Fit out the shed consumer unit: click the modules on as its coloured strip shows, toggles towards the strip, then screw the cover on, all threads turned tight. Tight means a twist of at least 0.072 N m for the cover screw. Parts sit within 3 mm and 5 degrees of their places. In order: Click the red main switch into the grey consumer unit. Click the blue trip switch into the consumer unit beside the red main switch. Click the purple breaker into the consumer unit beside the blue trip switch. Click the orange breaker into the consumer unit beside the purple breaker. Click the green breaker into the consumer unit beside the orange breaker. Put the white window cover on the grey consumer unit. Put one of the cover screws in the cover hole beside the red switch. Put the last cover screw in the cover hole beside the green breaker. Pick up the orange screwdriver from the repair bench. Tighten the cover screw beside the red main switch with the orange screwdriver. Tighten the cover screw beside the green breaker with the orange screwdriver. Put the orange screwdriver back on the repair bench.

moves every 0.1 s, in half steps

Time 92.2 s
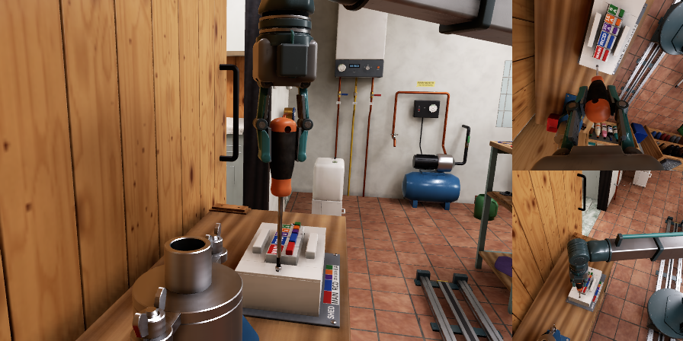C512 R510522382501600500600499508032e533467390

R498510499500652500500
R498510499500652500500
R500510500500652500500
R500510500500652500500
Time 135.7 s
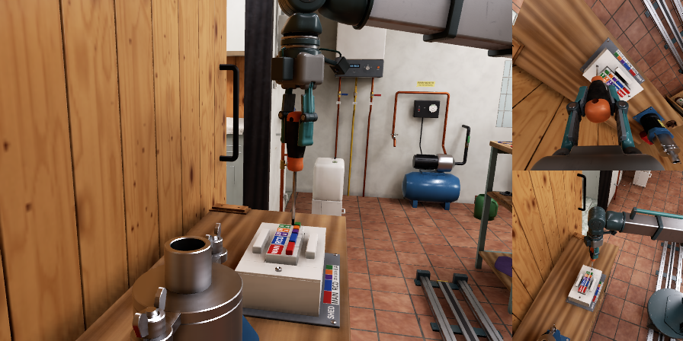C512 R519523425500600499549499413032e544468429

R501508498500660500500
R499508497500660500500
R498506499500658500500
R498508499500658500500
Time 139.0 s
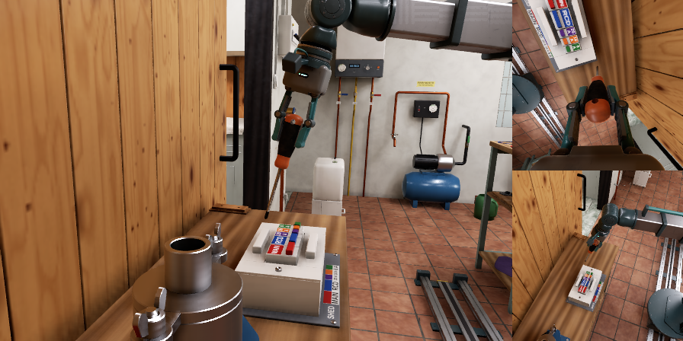C512 R517526440472596499408474530032e556472439

R512576602548384538500
R519568600554388539500
R526558599563390538500
R532550599571394534500
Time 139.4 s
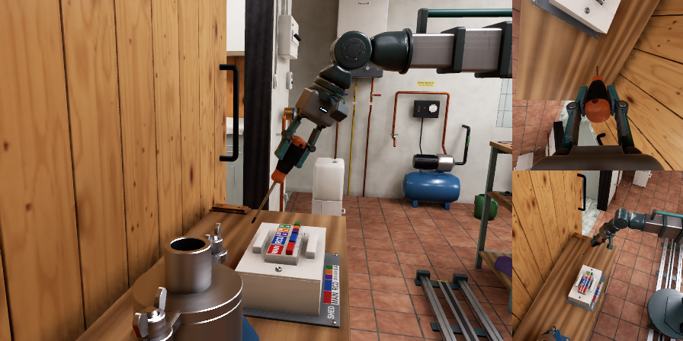C512 R519537456451587502418456463032e570485452

R539540597580398533500
R545534593585404530500
R545532586588414532500
R542536579590428534500
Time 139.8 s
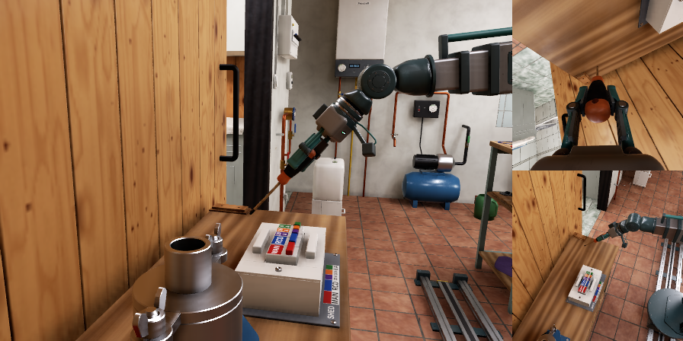C512 R525542469435576508454469417032e587496461

R533548563580448544500
R526556541566466553500
R522554521544482554500
R524544511529494549500
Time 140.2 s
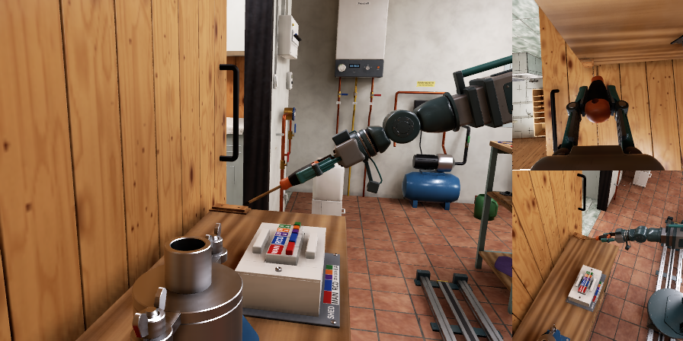C512 R530552477413547515481498402032e601514464

R525534502517498542500
R526528499510500538500
R528532493507498539500
R537546492508500543500
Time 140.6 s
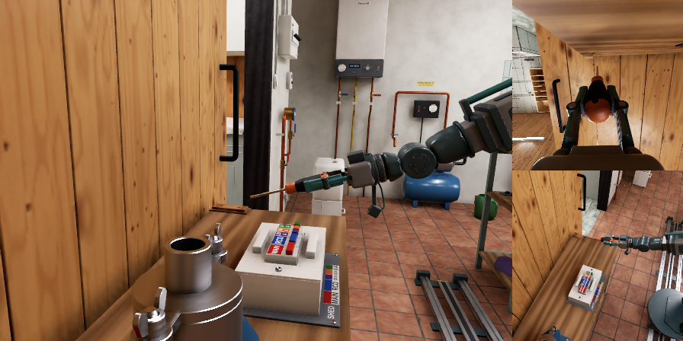C512 R534557477405526518482500402032e609528463

R541562491509500546500
R539572493508502537500
R527572495506502525500
R516564497
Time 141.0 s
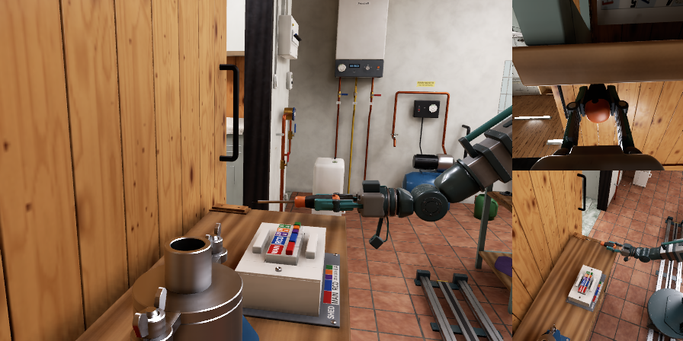C512 R540568476402506519481500402032e614547462

R507552498
R503532499
R500516500
hold
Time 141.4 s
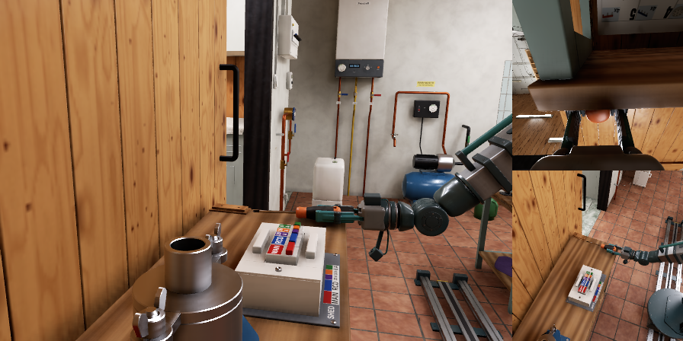C512 R540573476402505519481500402032e614554462

hold
hold
R500506500499500502500
R503512499
R503512499501500503500
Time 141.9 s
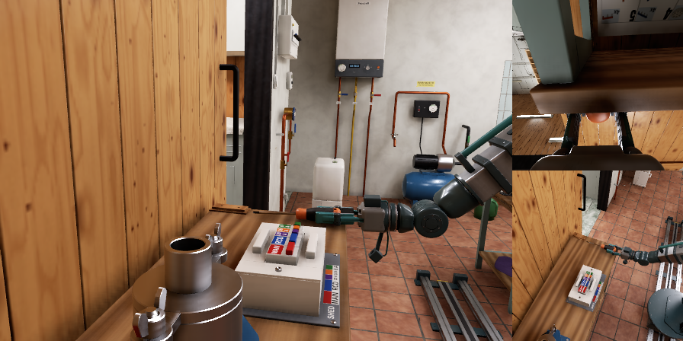C512 R541575476402504519481500402032e614555462

R502508501502500501526
R500504500
hold
hold
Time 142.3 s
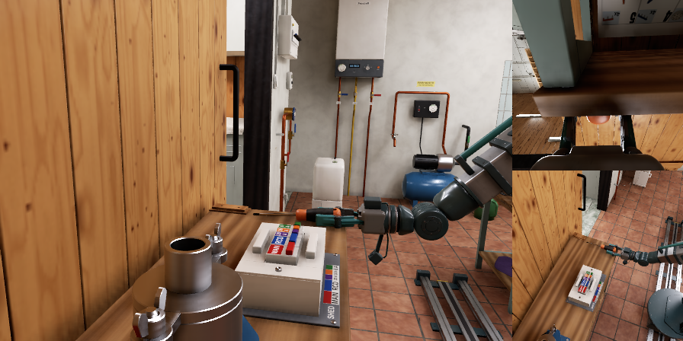C512 R541575476402504519481500402049e614556462

hold
hold
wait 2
R500480500
R497460501498500499500
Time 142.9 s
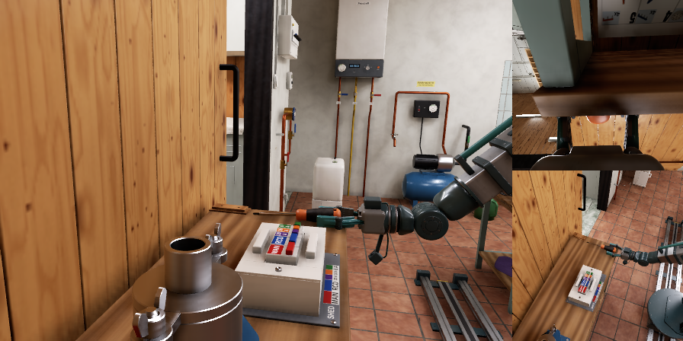C512 R541575476402504519481500402058e614555462

R489436502499500497500
R480420503498498493500
R468410507497498486500
R461408509495498483500
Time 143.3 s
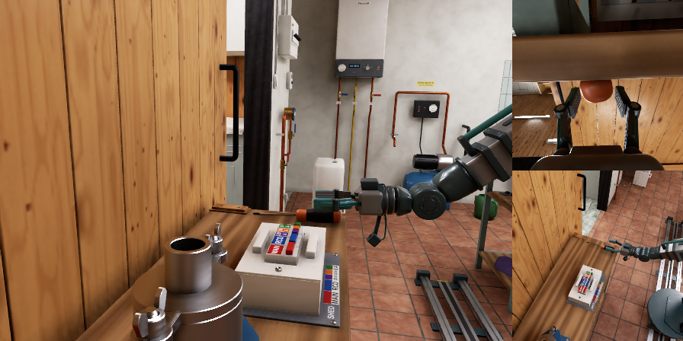C512 R538564476402508518482500402058e613544462

R463420508495500483500
R472438507498500487500
R484462503499500491500
hold
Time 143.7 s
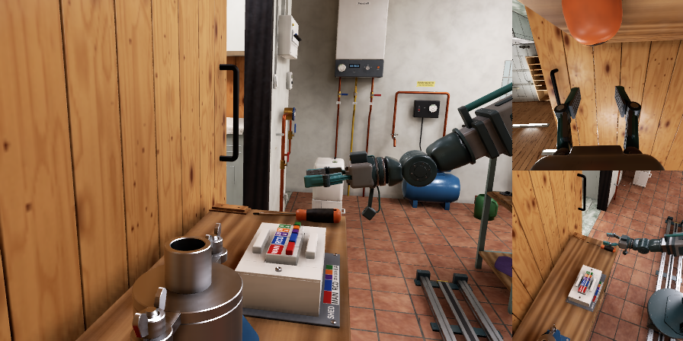C512 R533552477403516518482500402058e609531463

hold
hold
hold
hold
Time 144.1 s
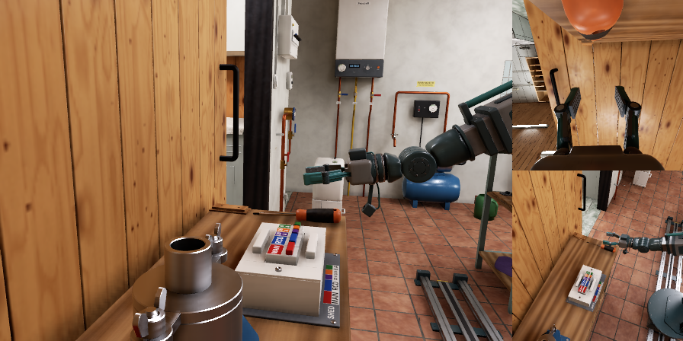C512 R532552477403517518482500402058e609530463

hold
hold
hold
hold
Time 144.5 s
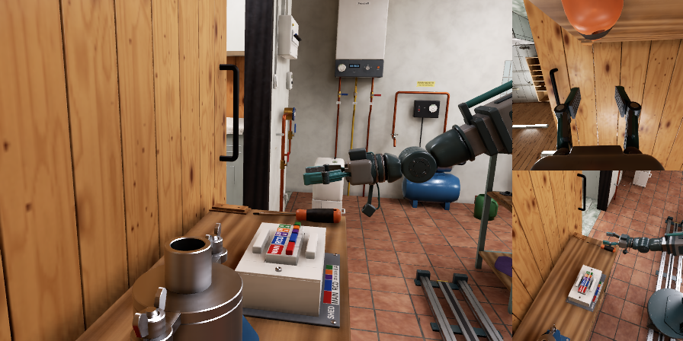C512 R532552477403517518482500402058e609530463

hold
hold
hold
hold
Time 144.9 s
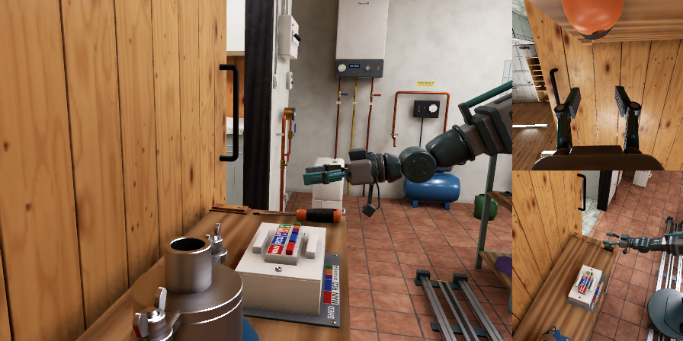C512 R532552477403517518482500402058e609530463

done
